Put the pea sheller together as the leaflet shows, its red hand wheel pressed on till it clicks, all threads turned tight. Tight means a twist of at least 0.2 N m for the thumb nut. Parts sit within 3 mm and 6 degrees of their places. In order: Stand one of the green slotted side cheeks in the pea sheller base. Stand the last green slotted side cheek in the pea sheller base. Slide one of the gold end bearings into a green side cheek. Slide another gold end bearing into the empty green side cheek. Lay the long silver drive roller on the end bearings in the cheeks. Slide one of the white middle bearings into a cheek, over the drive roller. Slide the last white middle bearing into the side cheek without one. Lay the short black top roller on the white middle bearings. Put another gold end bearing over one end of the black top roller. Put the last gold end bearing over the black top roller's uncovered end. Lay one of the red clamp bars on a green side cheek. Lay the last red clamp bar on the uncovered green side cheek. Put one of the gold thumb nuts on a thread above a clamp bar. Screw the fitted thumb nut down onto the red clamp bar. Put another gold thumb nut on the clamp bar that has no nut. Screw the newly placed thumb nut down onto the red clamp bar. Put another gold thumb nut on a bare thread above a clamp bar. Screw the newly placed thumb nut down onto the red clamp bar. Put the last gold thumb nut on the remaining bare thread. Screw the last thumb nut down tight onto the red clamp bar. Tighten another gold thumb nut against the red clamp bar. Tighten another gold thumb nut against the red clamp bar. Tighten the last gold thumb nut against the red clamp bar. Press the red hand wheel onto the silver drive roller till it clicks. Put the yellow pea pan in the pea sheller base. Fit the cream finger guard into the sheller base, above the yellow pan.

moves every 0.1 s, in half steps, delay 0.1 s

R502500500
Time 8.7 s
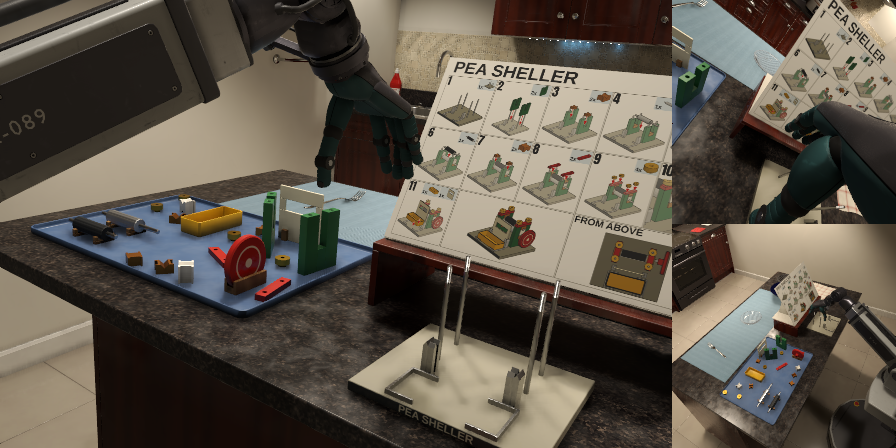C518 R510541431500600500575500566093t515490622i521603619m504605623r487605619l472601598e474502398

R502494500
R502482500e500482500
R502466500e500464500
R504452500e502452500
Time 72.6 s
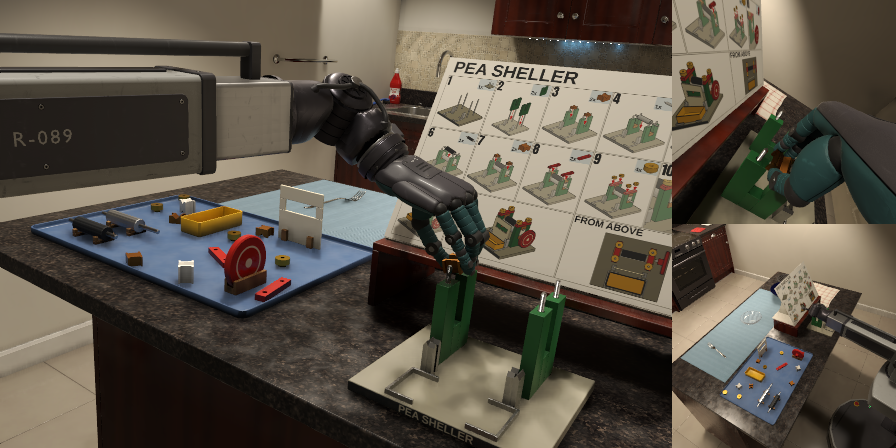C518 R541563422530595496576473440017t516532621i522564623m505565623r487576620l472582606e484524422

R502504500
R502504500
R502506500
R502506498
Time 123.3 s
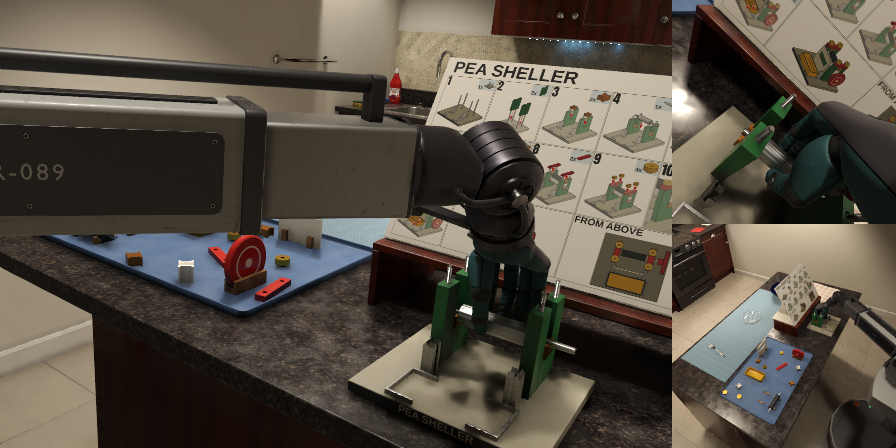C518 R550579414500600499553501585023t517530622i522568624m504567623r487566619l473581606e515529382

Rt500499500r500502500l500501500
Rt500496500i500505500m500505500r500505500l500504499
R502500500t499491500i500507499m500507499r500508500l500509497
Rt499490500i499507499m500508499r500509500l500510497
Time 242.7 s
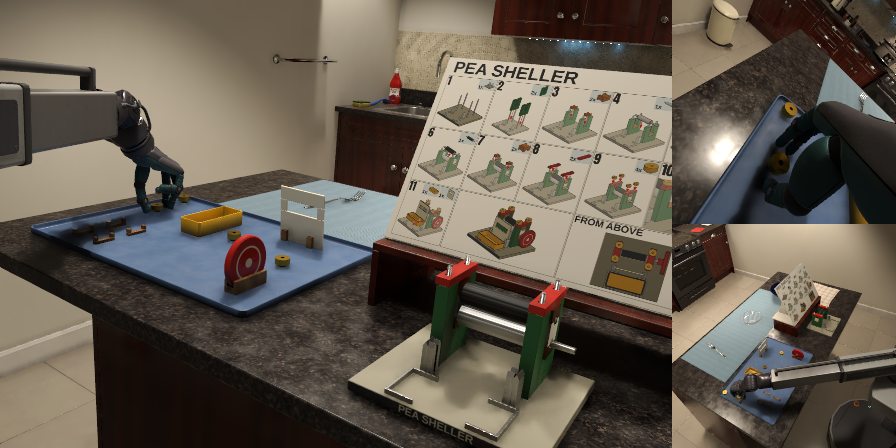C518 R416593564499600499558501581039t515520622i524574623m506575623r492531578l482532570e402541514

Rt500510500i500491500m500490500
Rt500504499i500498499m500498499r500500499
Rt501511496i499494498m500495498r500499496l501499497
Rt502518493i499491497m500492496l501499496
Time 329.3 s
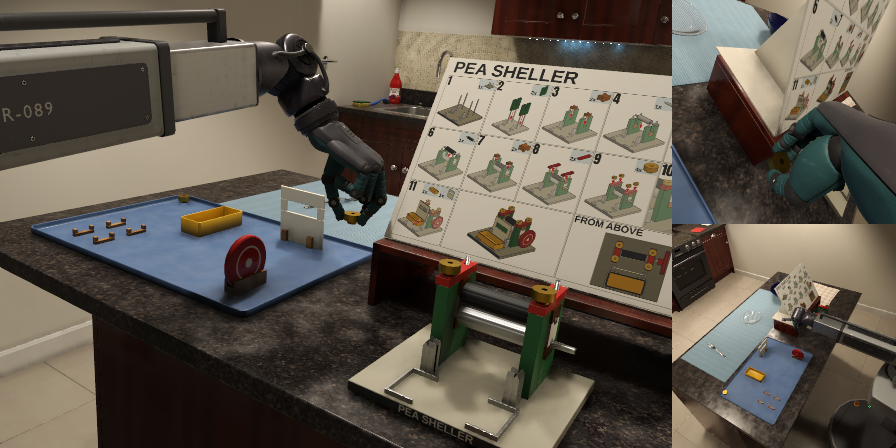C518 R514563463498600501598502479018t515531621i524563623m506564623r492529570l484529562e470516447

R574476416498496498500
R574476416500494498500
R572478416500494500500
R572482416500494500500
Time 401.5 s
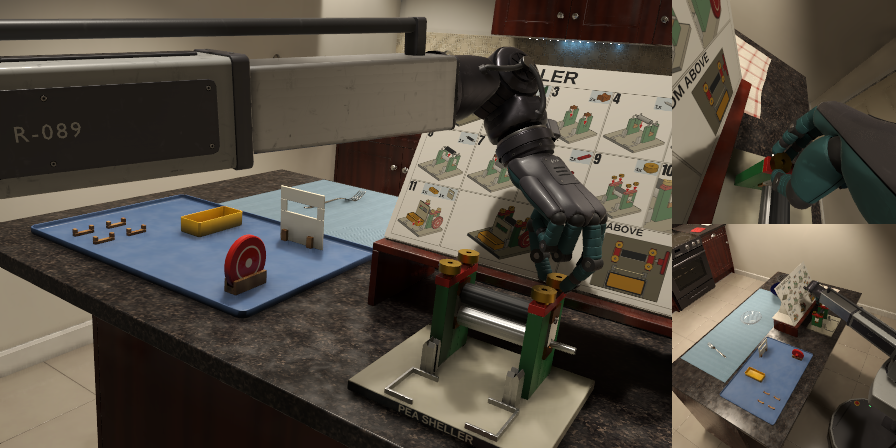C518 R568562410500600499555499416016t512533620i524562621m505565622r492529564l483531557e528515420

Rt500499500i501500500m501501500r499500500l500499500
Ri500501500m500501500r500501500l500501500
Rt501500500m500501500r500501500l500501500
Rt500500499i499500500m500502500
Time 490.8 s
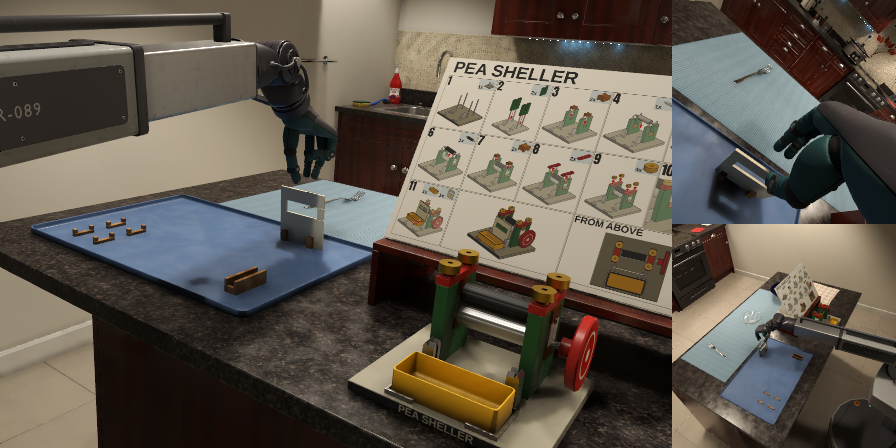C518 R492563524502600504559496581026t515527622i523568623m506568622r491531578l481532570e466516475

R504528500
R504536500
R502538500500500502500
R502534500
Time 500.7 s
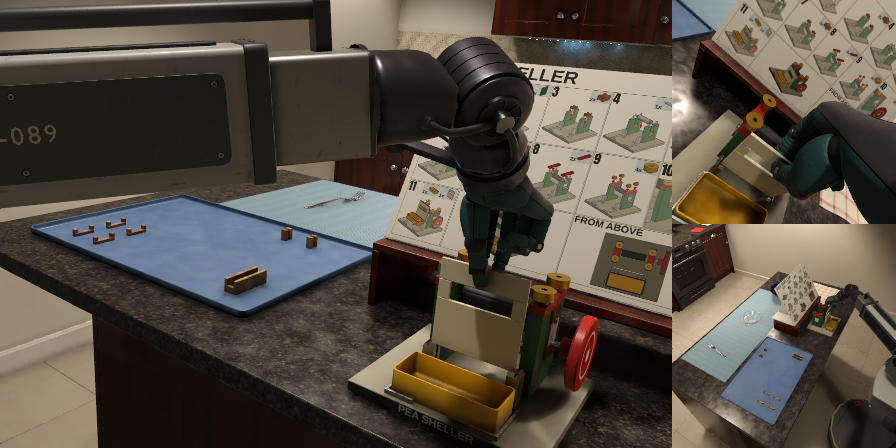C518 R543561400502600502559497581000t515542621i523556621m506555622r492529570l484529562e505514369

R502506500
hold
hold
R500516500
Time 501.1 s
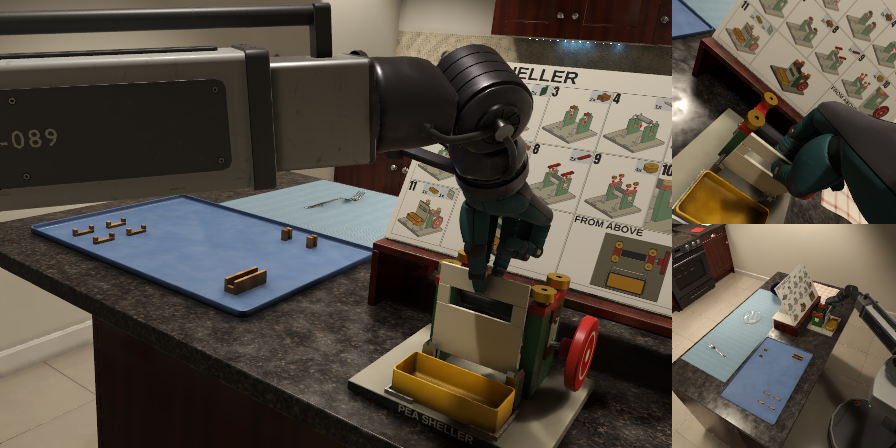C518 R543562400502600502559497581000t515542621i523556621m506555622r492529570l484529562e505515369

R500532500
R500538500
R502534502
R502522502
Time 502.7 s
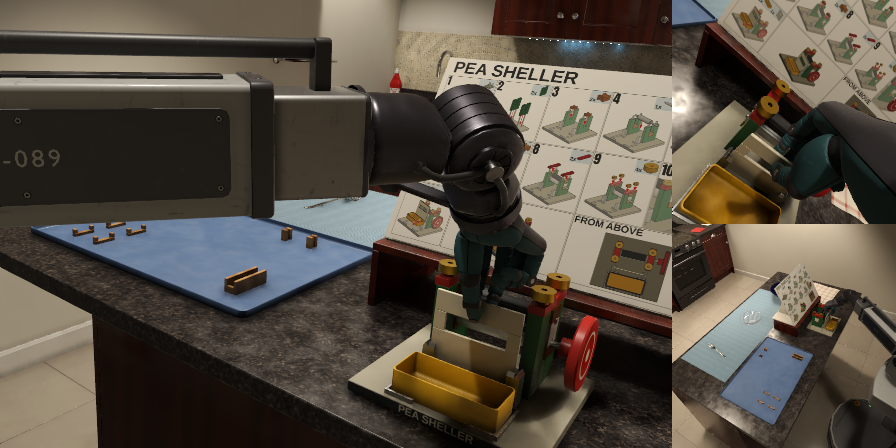C518 R543570400502600502559497581003t515540621i524558621m506558623r492529571l484529562e505522369

Rt500487500i500514501m500511500r500501503l499502506
Ri500512501m500509500r499502505
Rr499501503
R502496502r500501503l500501503
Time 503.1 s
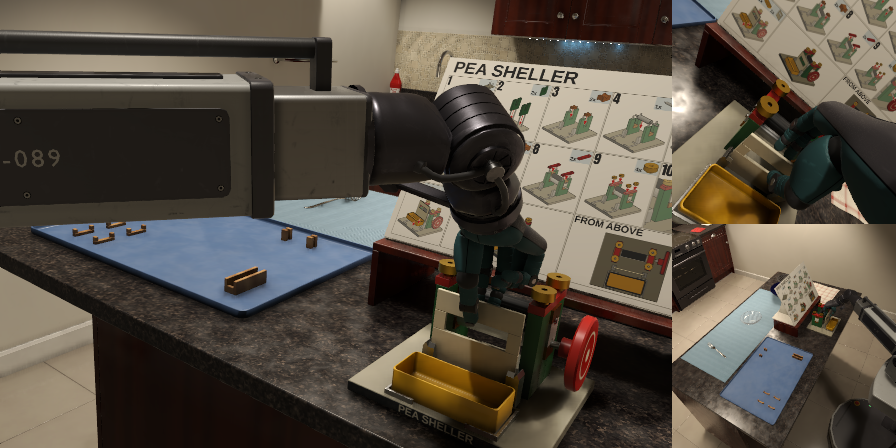C518 R543570400502600502559497581027t515528621i524571622m506568623r492530575l483530566e505522369

R502482502t500495500i500504500m500504500r500501502
R502464502t500492500i500507500m500507500l500501502
R500446500t500490500i500510500m500510500l500501502
R502432500t500489500i500511500m500511500
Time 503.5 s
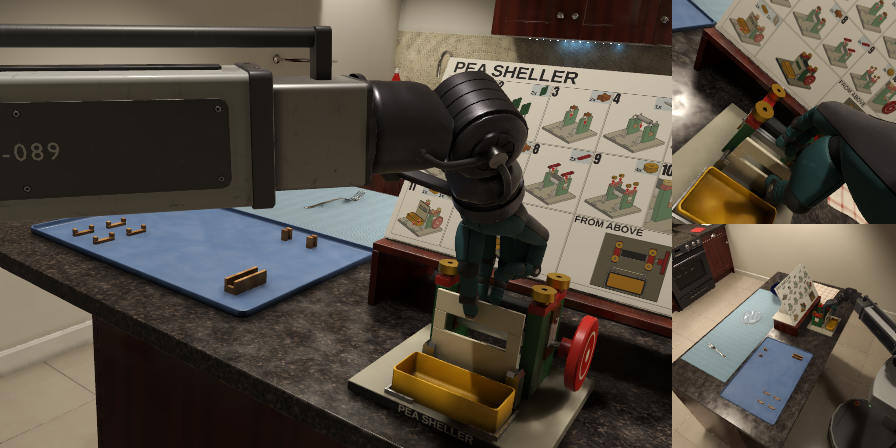C518 R543566400502600502559497581037t515523621i524576623m506573623r491531578l482531569e505519369

R502422502t500491500i500509500m500509500l500501502
R502418502i500504500
R502418502
R504420502i500498500
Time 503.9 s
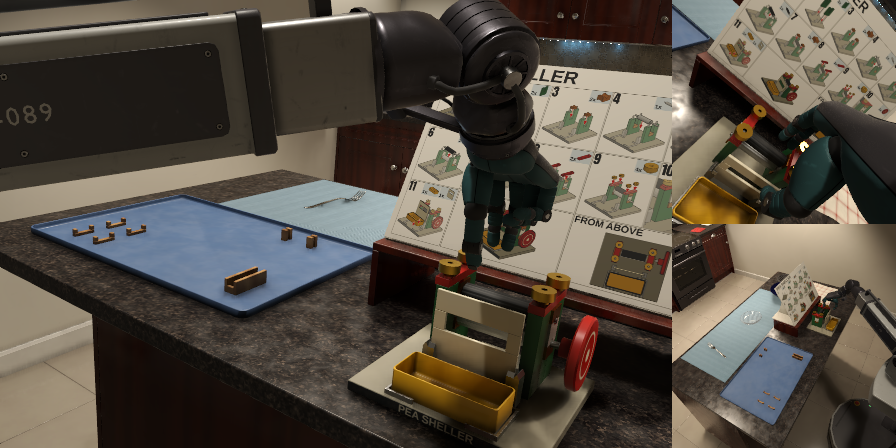C518 R543550400502600502559497581060t515511621i524587623m506584623r491532578l482532570e505506370

R504438502
R502458502
R502480502
R502494502
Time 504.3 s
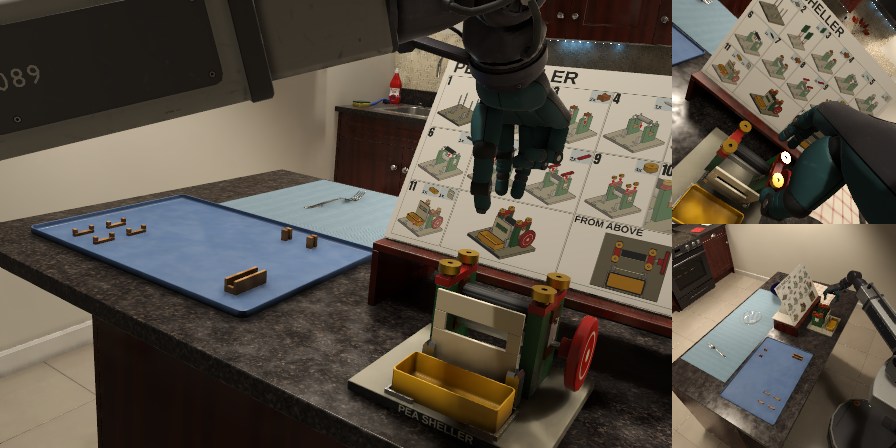C518 R543537400502600502559497581060t515511621i524585623m506585623r491532579l482532570e506495370

hold
hold
hold
hold
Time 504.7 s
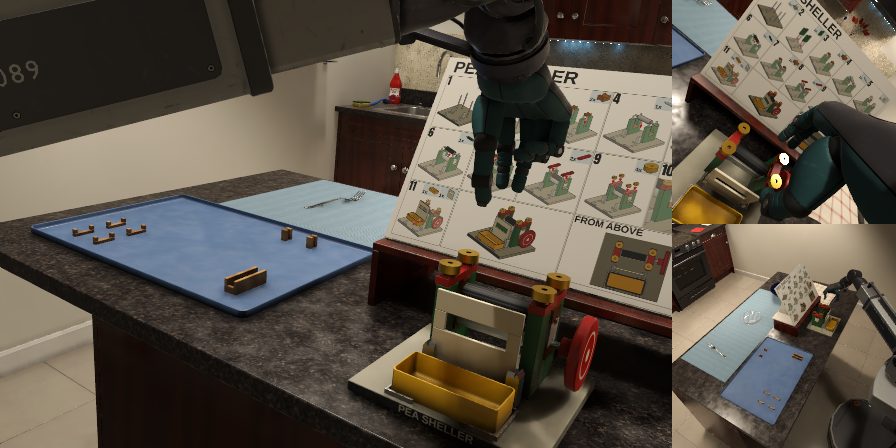C518 R544536401502600502559497581060t515511621i524585623m506585623r491532579l482532570e506494370

hold
hold
hold
hold
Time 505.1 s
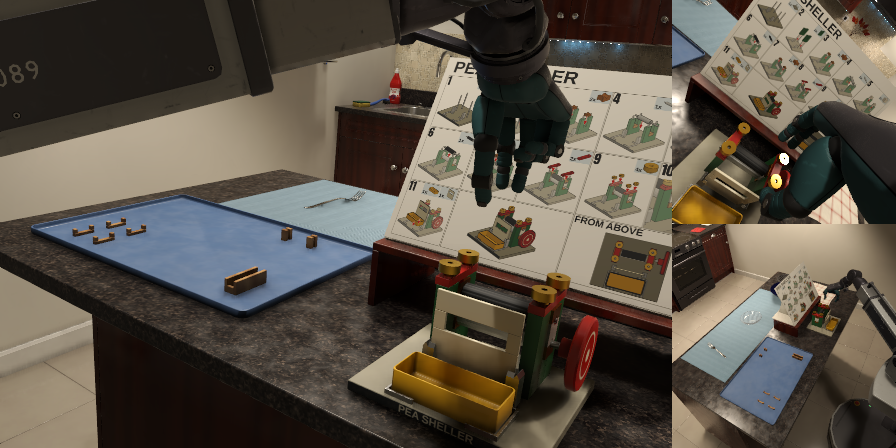C518 R544536401502600502559497581060t515511621i524585623m506585623r491532579l482532570e506494370

done
